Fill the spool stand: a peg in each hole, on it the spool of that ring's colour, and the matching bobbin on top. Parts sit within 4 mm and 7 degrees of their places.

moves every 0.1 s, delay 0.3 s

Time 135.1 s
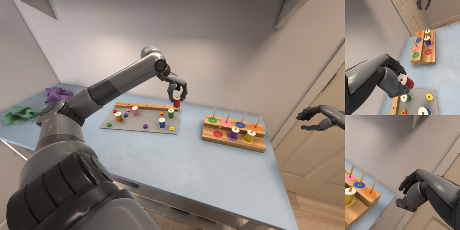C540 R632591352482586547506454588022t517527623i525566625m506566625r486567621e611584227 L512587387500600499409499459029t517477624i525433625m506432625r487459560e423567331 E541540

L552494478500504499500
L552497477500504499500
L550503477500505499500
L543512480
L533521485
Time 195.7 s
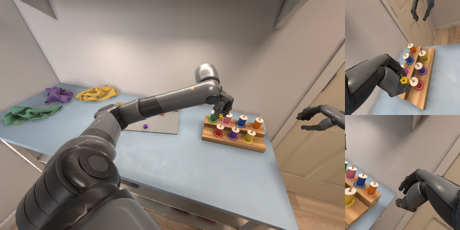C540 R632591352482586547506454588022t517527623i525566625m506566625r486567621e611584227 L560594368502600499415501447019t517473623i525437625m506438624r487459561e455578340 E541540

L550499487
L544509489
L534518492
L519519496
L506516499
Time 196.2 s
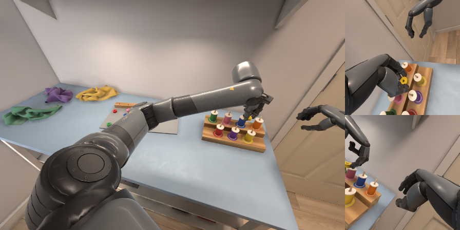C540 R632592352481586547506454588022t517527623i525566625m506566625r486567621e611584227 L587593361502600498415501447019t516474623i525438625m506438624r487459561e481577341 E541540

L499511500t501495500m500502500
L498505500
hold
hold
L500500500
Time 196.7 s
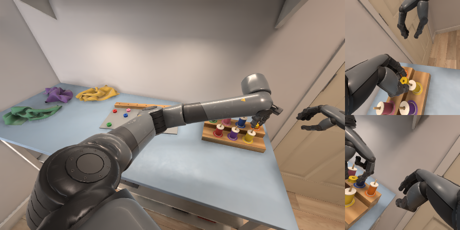C540 R632591352482586547506454588022t517527623i525566625m506566625r486567621e611584227 L593600360503600498415501447020t516474624i525438625m506438625r487459561e484580339 E541540

hold
L500501500
L501505500501500501500
L502509501502500503500
L502510501502500502500
L501509500502500501500
L500510500
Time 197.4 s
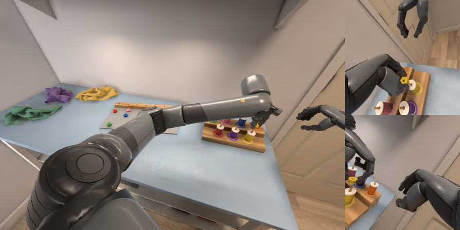C540 R632591352481586547506453588022t517527623i525566625m506566625r486567621e611584227 L593602360501600499415501447019t516473624i525438625m506438625r487459561e485580338 E541540

L500511500
L500513500
L500513500
L500509499
Lt501496499i500501500
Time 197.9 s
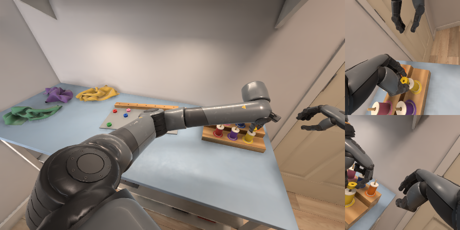C540 R632591352481586547506453588022t517527623i525566625m506566625r486567621e611584227 L593608361500600501415500447019t516473624i525438625m506438625r487459561e485582337 E541540

L500501500t500499500m500501500
Lt500501500i500499500m500499500
Lt500501500i500499500m500498500
Lt500502500i500498500m500497500
Lt500503500i500497500m500497500
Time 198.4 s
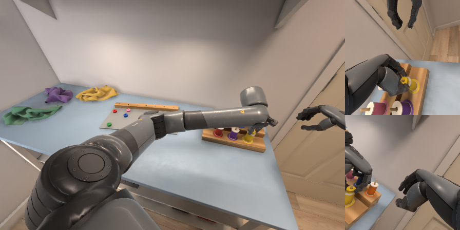C540 R632591352481586547506453588022t517527623i525566625m506566625r486567621e611584227 L593611361500600502415501447020t516474624i525437625m506438625r487459561e485583337 E541540

Lt500505500i501494500m500493500r500500501
Li501492500m500492500r500501503
Lr500501504
Lt501500500m500498500
Lr500500502
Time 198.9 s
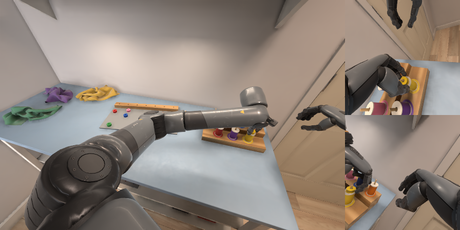C540 R632591352481586547506453588022t517527623i525566625m506566625r486567621e611584227 L593611361500600501415500447030t516478624i525432625m506431625r487459562e484583337 E541540

hold
Lr500500501
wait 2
L500493500
L499483500e501491504
L496471501e499486507
L490463502
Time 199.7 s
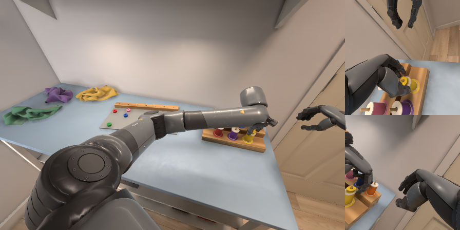C540 R632591352481586547506453588022t517527623i525566625m506566625r486567621e611584227 L593611361500600501415500447035t517479624i526427625m506428625r487460566e485583337 E541540

L475465505
L461472508
L451483510
L448490511499499501500
L447495511
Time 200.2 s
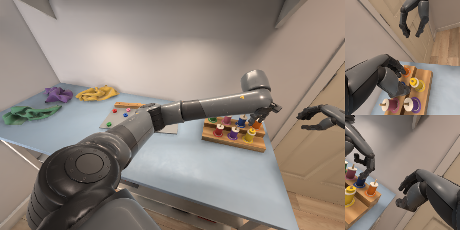C540 R632591352481586547506453588022t517527623i525566625m506566625r486567621e610584227 L586594362500600502415501447035t517479624i526427625m506428625r487460566e477576341 E541540

L448498511
L447501511
L447502511e447494490
L446504511
L447505511499500500500
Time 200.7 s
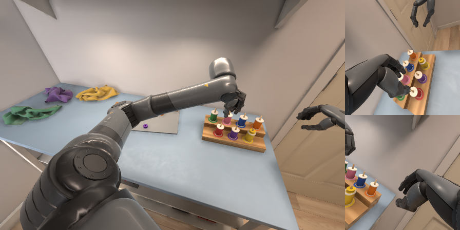C540 R632591352481586547506453588022t517527623i525566625m506566625r486567621e611584227 L558590368500600501416501446035t517479624i526427625m506428625r487460566e451576341 E541540

L449507511
L449509511
L449511510
L449512510
L450513511499499501500
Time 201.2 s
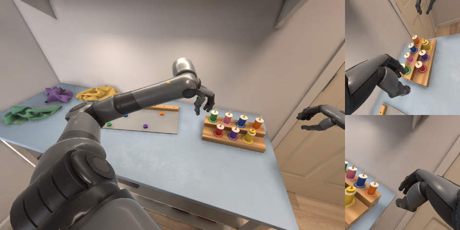C540 R632591352481586547506453588022t517527623i525566625m506566625r486567621e611584227 L529593373501600501416501446035t517479624i526427625m506428625r487460566e424572330 E541540

L450515511
L451517511
L451518511
L451520510
L452521510
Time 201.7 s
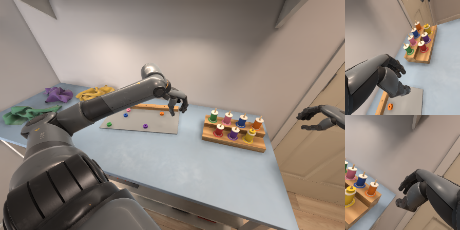C540 R632591352481586547506453588022t517527623i525566625m506566625r486567621e611584227 L499601379500600500416500446035t517479624i526427625m506428625r487460566e408575314 E541540

L452522510500499500500
L454523510
L460524508
L467524507
L480520504
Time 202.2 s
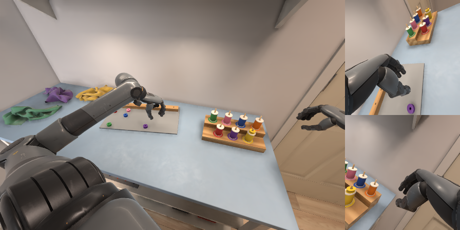C540 R632591352481586547506453588022t517527623i525566625m506566625r486567621e611584227 L473613385501600500417501445035t517479624i526427625m506428625r487460566e402583300 E541540

L493515501
L499509500
hold
L500501500
L500500500
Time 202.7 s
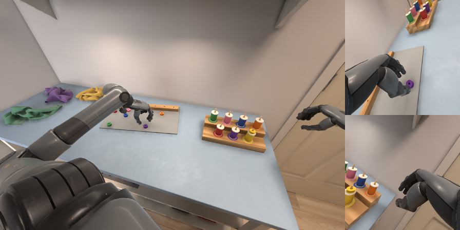C540 R632591352481586547506453588022t517527623i525566625m506566625r486567621e611584227 L463622387500600500417500445035t517479624i526427625m506428625r487460566e402586296 E541540

hold
hold
L500507500501500499500
L499514499502500497500
L499518499
L499516499501500499500
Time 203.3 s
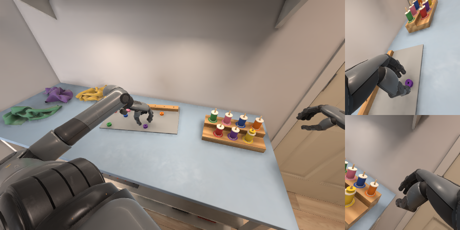C540 R632591352481586547506453588022t517527623i525566625m506566625r486567621e611584227 L463623387500600501417501445035t517479624i526427625m506428625r487460566e402586296 E541540

L500510500
hold
hold
Lt500495500i500503500m500504500
Lt500493500i499506500m500506500
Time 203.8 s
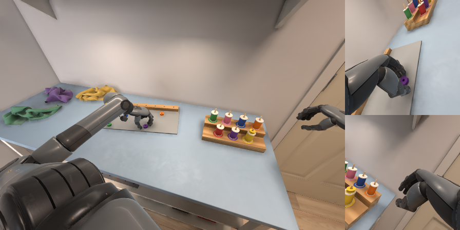C540 R632591352481586547506453588022t517527623i525566625m506566625r486567621e611584227 L463630387503600503417504445036t517479624i526427625m506428625r487460566e403589293 E541540

Lm500506500
Lt500493499i499506499m500506499
Lt500493499i499506499m500506499
Li500505500m500506500
Lt500498499i500499500m500501499
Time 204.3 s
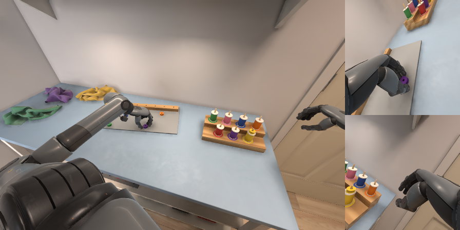C540 R632591352481586547506453588022t517527623i525566625m506566625r486567621e611584227 L463630387503600502417504445023t517473624i525434625m506434625r487460566e402589294 E541540

Lt500496499i500499500m500501499r500500498
L500500500r500500497
L500495500t500495499i500502499m500503499
L500490500r500500497
L500484500
L500480500
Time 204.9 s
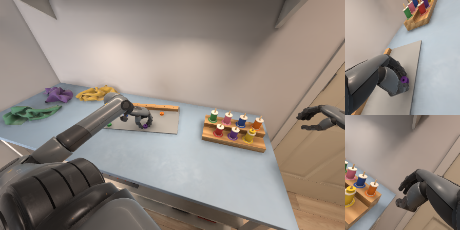C540 R632591352481586547506453588022t517527623i525566625m506566625r486567621e611584227 L463630387503600502417504445020t517472624i525435625m506436625r487460564e402589293 E541540

L500481500
L500487500
L500493500
hold
hold
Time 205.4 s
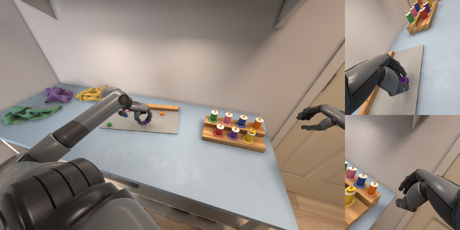C540 R632591352481586547506453588022t517527623i525566625m506566625r486567621e611584227 L463621387503600503417504445019t517472624i525435624m506436625r487460562e402587295 E541540

hold
L504493499
L510487498
L523482495
L536480492
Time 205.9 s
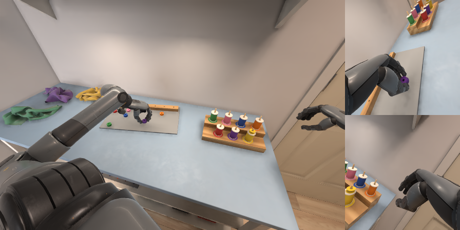C540 R632591352481586547506454588022t517527623i525566625m506566625r486567621e611584227 L463619386503600502417504445019t517472624i525435624m506436625r487460562e402586295 E541540

L546480491
L551483490
L553486489500501500500
L553487488e513487528
L552487489
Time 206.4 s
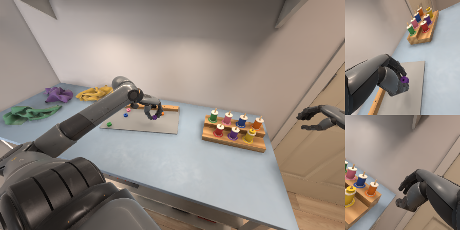C540 R632591352482586547506454588022t517527623i525566625m506566625r486567621e611584227 L483609383503600502417503445019t517472624i525435624m506436625r487460562e404583304 E541540

L552487489
L553487489
L553488489
L554487489
L554487489
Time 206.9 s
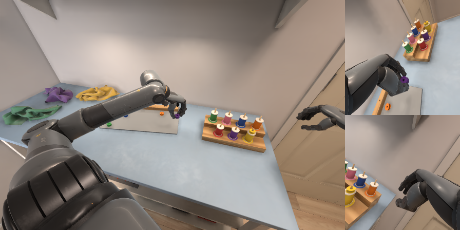C540 R632591352482586547506454588022t517527623i525566625m506566625r486567621e611584227 L515601376502600502416503445019t517472624i525435624m506436625r487460562e414576320 E541540

L553487489
L553487489500501500500
L554488489
L554490489
L554493489
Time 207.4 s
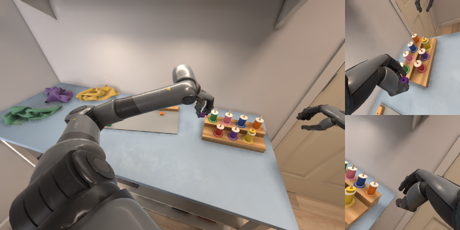C540 R632591352482586547506454588022t517527623i525566625m506566625r486567621e611584227 L541595371502600502416503446019t517472624i525435624m506436625r487460562e436576336 E541540

L553497489500501499500
L546507490
L538516492500500499500
L522519495
L507517499
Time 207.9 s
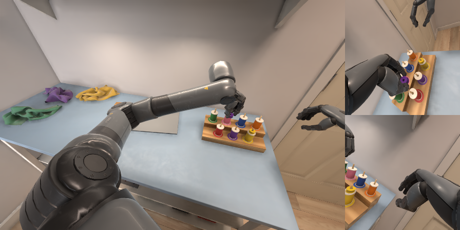C540 R632591352482586547506454588022t517527623i525566625m506566625r486567621e611584227 L570594366502600502416502447019t517472624i525435624m506436625r487460562e464578342 E541540

L499511500
L498506500
hold
hold
L500500500
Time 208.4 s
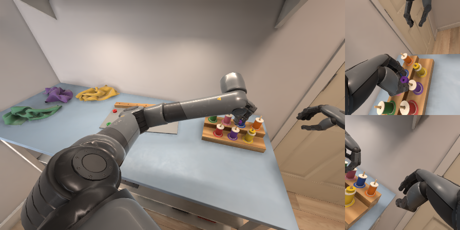C540 R632591352482586547506453588022t517527623i525566625m506566625r486567621e611584227 L576601365502600502416503446019t517472624i525435624m506436625r487460562e468581340 E541540

hold
L500500500
L501504500
L501509501
L500510501
L500509500
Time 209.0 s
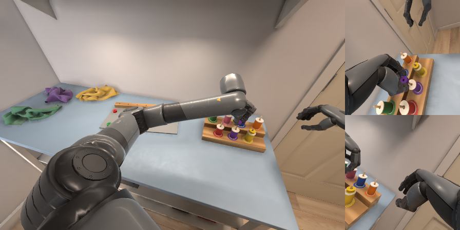C540 R632591352481586547506453588022t517527623i525566625m506566625r486567621e611584227 L576602365502600502416503446019t517472624i525435624m506436625r487460562e468582340 E541540

L500510500
L500512500
L500512499
L500511499
L500507500
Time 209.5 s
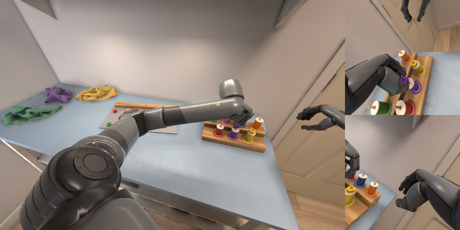C540 R632591352481586547506453588022t517527623i525566625m506566625r486567621e611584227 L576608365502600502416503446019t517472624i525435624m506436625r487460562e467584339 E541540

L500503500t501496499i500501500r500499499
L500501500t500499500m500501500r500499500
Lt500501500i500499500m500499500r500501500
Lt500502500i500499500m500498500r500501501
Lt500502500i500498500m500498500
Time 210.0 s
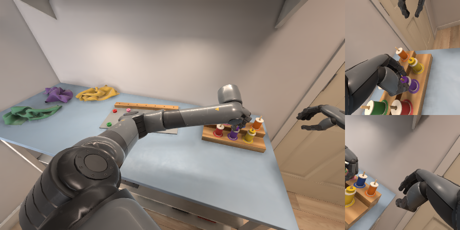C540 R632591352481586547506453588022t517527623i525566625m506566625r486567621e611584227 L576611365502600502416503446020t517472624i525435624m506436625r487459561e467585339 E541540

Lt500503500i500497500m500497500
Lt500506500i501494500m500493500r500500501
Lt500505500r500500502
Lr500500503
Lr500500503
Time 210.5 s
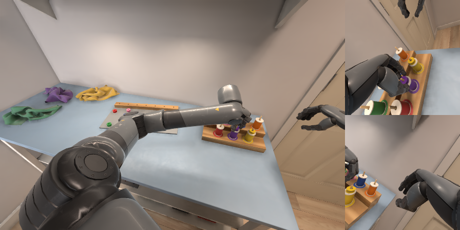C540 R632591352481586547506453588022t517527623i525566625m506566625r486567621e611584227 L576611365502600502416503446028t517476624i526431624m506432625r487460562e467585338 E541540

hold
hold
Lr500500501
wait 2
L500492500
L499483500
L494470500
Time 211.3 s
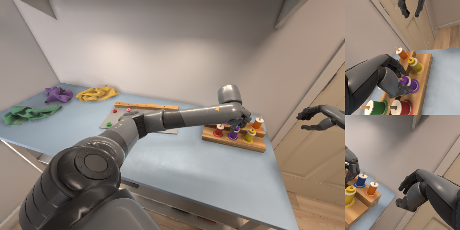C540 R632591352481586547506453588022t517527623i525566625m506566625r486567621e611584227 L576611365502600502416503446035t517479624i526428624m506427625r487460567e467585339 E541540

L487462501t500497500i500501501m500503500
L471467504500498500500i500500501m500502499
L455479506500495500500t500495499i500501500m500502499r500499498
L447490507500492500500t500499500i500502500m500501500r500499500
L445497507499490500500r500500501e450493492
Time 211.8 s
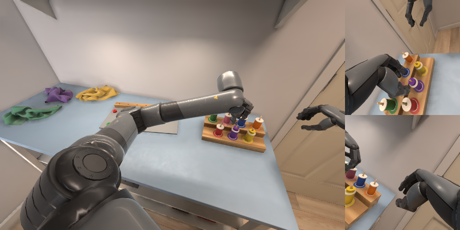C540 R632591352481586547506453588022t517527623i525566625m506566625r486567621e611584227 L569596366503600502416503445032t517477624i526428625m506429625r487460567e462580341 E541540

L445502507499491501500i500501500
L445505507499492501500
L445506508499492501500
L445506509499492501500
L444506510500492501500
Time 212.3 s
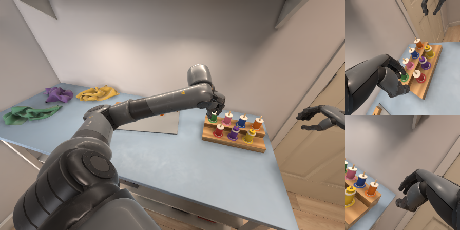C540 R632592352481586547506454588022t517527623i525566625m506566625r486567621e611584227 L537595370503600502427503432030t517476624i526430625m506430625r487460567e436577335 E541540

L445506510500492501500
L446506511499492501500e467505469
L446506513499492501500
L447506515500492501500
L447506516500492501500
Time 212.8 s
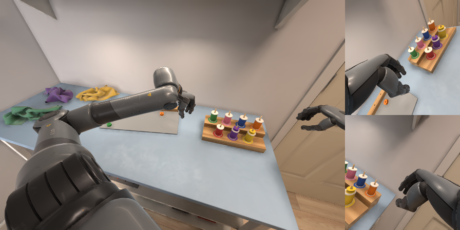C540 R632591352481586547506453588022t517527623i525566625m506566625r486567621e611584227 L510597375502600502437503423030t517476624i526430625m506430625r487460567e413574320 E541540

L446506517499492501500
L447506519499492501500
L448506520500492501500
L449506521500492501500
L449506522500492501500
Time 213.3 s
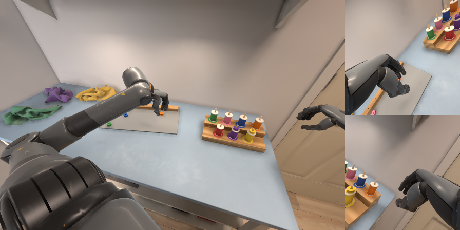C540 R632591352481586547506453588022t517527623i525566625m506566625r486567621e611584227 L481600383501600501448502414030t517476624i526430625m506430625r487460567e404581304 E541540

L450506524500492501500e496500491
L451506526500492500500e497497496
L452506526500492500500
L452505527500492501500
L453505528500492501500
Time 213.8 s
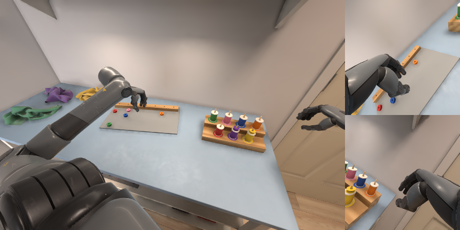C540 R632591352481586547506453588022t517527623i525566625m506566625r486567621e611584227 L454604395501600501462501408030t517476624i526430625m506430625r487460567e401583298 E541540

L453507528500491501500
L453509527500490501500
L454512527500491501500
L456516526500492501500
L462523523
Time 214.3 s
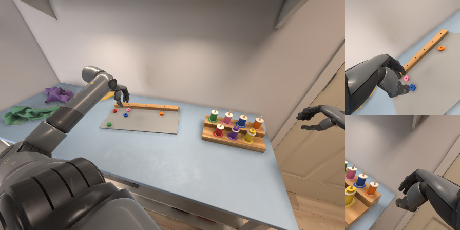C540 R632591352481586547506453588022t517527623i525566625m506566625r486567621e611584227 L427607410500600500477500403030t517476624i526430625m506430625r487460567e402582301 E541540

L471528517501498500500
L484525510
L495518504e502502501
L500510501
L501505499
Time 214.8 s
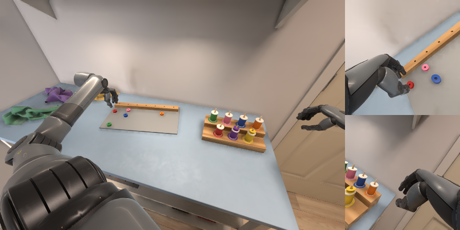C540 R632591352482586547506454588022t517527623i525566625m506566625r486567621e611584227 L409619420501600500485500401030t517476624i526430625m506430625r487460567e406582307 E541540

hold
hold
hold
L500507498502500500500
L499515497503500499500
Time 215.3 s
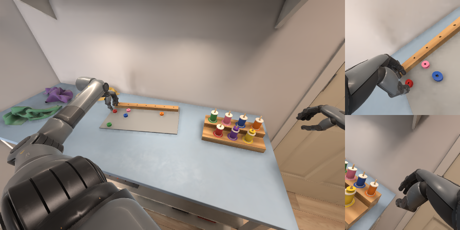C540 R632591352481586547506454588022t517527623i525566625m506566625r486567621e611584227 L409622420500600500485500401030t517476624i526430625m506430625r487460567e406582307 E541540

L499519498
L500518499501500500500
L501511500501500500500
hold
hold
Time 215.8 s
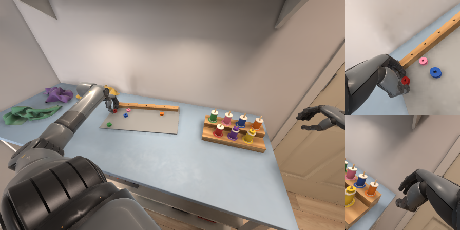C540 R632591352481586547506453588022t517527623i525566625m506566625r486567621e611584227 L409630420501600503485503401030t517476624i526430625m506430625r487460567e407586305 E541540

Lt500497500i500503500m500503500
Lt500495500i499505500m500505500
Lt500495500i499505500m500505500
Lt500495500i499506500m500505500
Lt500495500i499506500m500505500
Lt500499500i500501500m500501500
